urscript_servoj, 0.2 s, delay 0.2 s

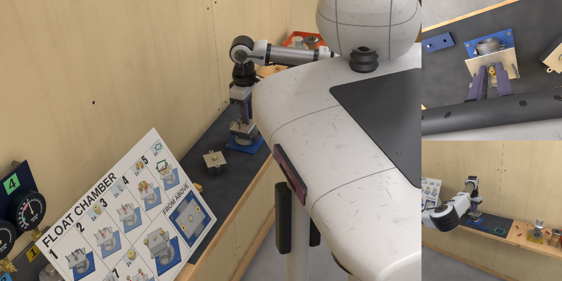R joints 44 98 -78 109 -78 99 21, 691 88 95, -1 0 -100, -71 70 1, 15. Torso joints 574. Base. Camera -643 448 1004, 80 -14 -58, -25 -96 -10
servoj([0.7724, 1.7099, -1.3662, 1.9010, -1.3634, 1.7204, 0.3649])
rq_move(220)
set_torso([0.574])
set_base([0.000, 0.000, 0.0000])

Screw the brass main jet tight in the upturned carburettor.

servoj([0.7752, 1.7273, -1.3774, 1.9037, -1.3576, 1.7044, -0.6172])
